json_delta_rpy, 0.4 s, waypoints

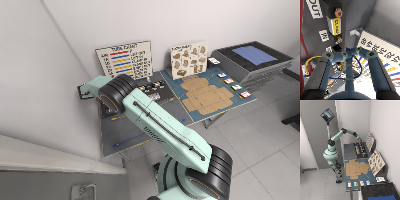R 664 303 114, 62 -35 -70, 60 -35 72, 0, tips 0 -3 139, 10 2 143, -10 3 143. Base. Head -20 53. Camera 39 185 709, 56 -21 -80, -34 -94 0

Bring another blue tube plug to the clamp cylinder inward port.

{"arm": {"position": {"x": 0.0, "y": 0.0, "z": -3.0}, "rotation": {"roll": 0.0, "pitch": 0.0, "yaw": 0.1}, "grip": 0.20, "thumb": {"thumb_x": 0.0, "thumb_y": 18.1, "thumb_z": -13.9}, "index": {"index_x": -32.5, "index_y": -14.9, "index_z": -30.0}, "middle": {"middle_x": 32.1, "middle_y": -15.3, "middle_z": -29.9}}}
